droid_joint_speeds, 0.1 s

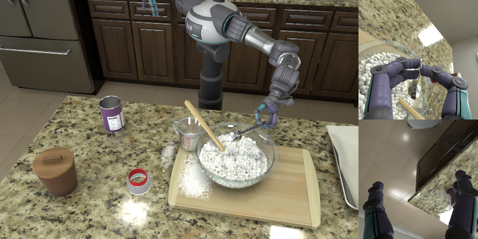R joints 159 19 51 93 -28 -88 -41, 274 -85 329, 0 0 -100, 0 100 0, 83, tips 0 -50 96, 8 49 97, -8 49 97. L joints 118 93 79 60 -84 -42 123, 338 627 242, 82 34 -46, 57 -45 68, 0, tips 0 6 84, 8 -3 85, -8 -3 85. Torso joints 406. Camera 882 1056 843, -41 -64 -65, -83 56 -3

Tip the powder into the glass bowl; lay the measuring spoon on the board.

[0.00, 0.00, 0.00, 0.00, 0.00, 0.00, 0.01, 0.00, 0.000, 0.000, 0.000, 0.000, 0.000, 0.000, 0.000, 0.000, 0.000, 0.00, -0.18, 0.06, 0.35, -1.03, -0.31, 0.37, 1.00, 0.000, 0.000, 0.000, 0.000, 0.000, 0.000, 0.000, 0.000, 0.000, 0.000]
